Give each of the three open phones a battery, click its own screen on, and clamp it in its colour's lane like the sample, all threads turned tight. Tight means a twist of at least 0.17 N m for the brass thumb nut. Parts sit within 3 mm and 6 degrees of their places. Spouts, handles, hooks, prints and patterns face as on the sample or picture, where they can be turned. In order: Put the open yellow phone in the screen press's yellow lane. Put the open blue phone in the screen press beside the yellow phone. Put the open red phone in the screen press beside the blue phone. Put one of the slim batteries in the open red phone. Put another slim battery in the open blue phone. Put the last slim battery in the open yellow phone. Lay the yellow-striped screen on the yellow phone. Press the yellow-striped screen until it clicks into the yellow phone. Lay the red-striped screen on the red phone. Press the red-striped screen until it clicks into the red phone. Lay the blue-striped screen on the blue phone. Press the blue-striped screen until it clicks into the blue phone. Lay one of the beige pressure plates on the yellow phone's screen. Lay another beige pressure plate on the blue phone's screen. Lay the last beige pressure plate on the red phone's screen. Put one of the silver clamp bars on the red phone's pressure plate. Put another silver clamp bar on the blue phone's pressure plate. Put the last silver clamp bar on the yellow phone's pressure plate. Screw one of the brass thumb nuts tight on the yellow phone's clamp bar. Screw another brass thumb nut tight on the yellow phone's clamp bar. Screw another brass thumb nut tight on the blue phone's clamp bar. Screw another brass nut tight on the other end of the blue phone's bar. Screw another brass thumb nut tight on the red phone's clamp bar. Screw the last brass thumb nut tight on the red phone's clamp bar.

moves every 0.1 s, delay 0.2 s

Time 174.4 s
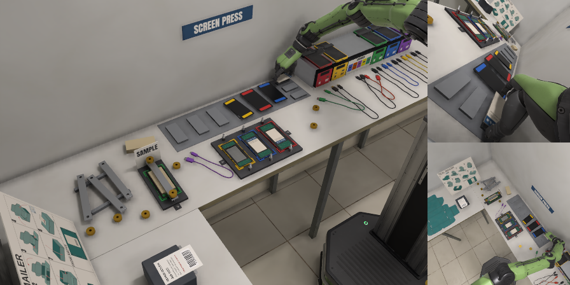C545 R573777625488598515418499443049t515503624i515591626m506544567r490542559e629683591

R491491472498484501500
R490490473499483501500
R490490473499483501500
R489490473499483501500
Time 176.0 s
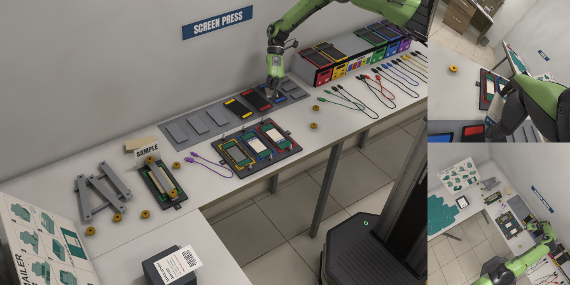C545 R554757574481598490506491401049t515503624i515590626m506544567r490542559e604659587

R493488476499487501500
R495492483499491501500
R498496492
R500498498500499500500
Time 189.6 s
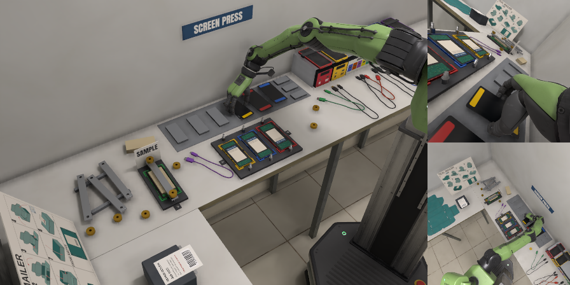C545 R523782580500600498422499438058t515510624i524583625m506584625r490540566e584690564

R501500500r500500498
R501501500i500498500
Rt500503500r500500499
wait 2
R500499500e501498500
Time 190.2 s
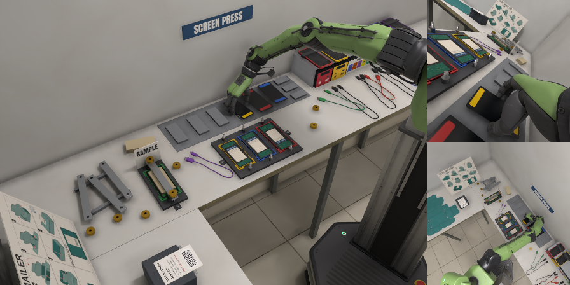C545 R523782580500600498422499438057t515511624i524583626m506583625r490540563e584690564

R500492500e501491500
R500485499e501484500
R501481499e501481500
R501485499e501485500
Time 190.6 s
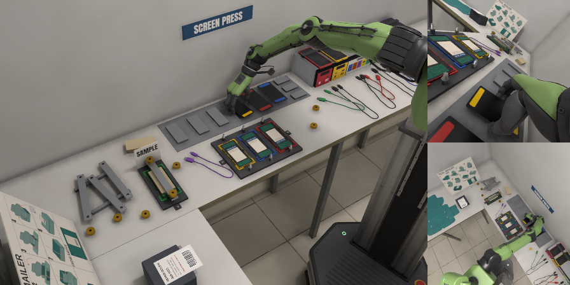C545 R523780580500600498422499438057t515511624i524583626m506583625r490540563e584688564

R501493500e501493500
R500499500
hold
hold
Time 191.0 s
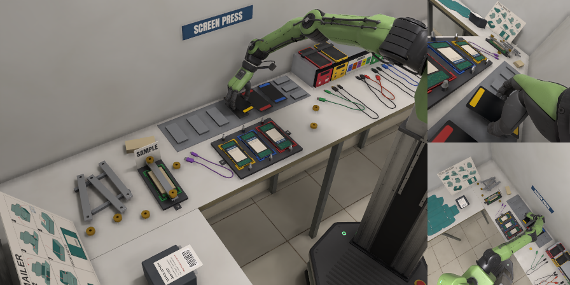C545 R524775580500600499422499438057t515511624i524583626m506583625r490540563e584682564

hold
R496498490500500499500
R490496478498499497500
R485494465497499495500
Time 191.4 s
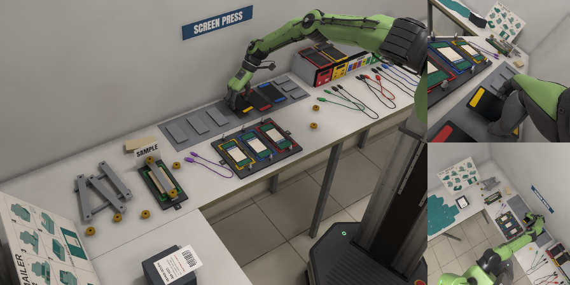C545 R523775580500600498422499438057t515511624i524583626m506583625r490540563e584682564

R482493456497499493500
R483490451497499493500
R485490450497499493500
R487490450498500493500
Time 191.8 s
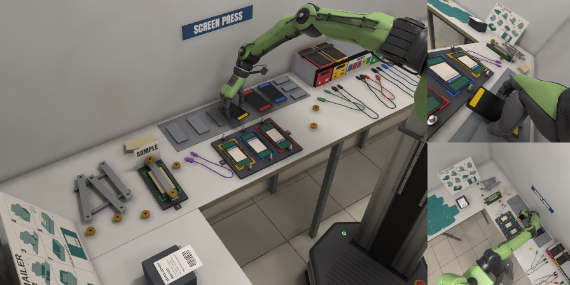C545 R516772563508599494423503436057t515511624i524583626m506583625r490540563e578676562

R490491449498501493500
R494493448498501494500
R499496448499501494500
R506500449499502494500
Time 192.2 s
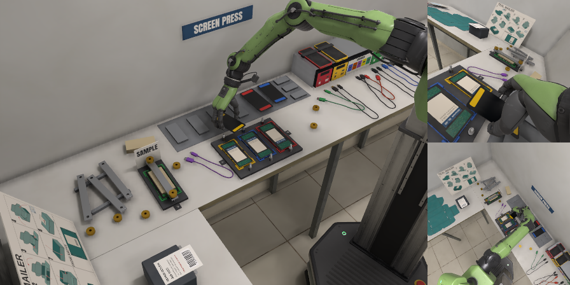C545 R512769544518598491423508436057t515511624i524583626m506583625r490540563e569668557

R511503452498504495500
R514506465499506497500
R515507479499507498500
R510505491
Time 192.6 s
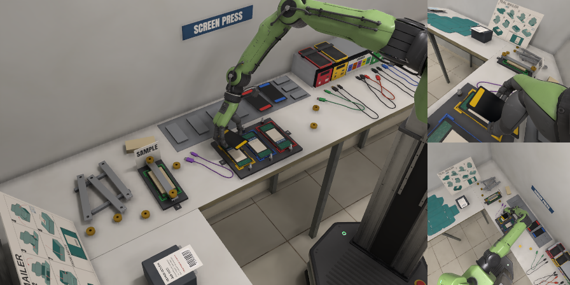C545 R514769519526596488421514440057t515511624i524583626m506583625r490540563e562662551

Rt501503500
hold
hold
hold
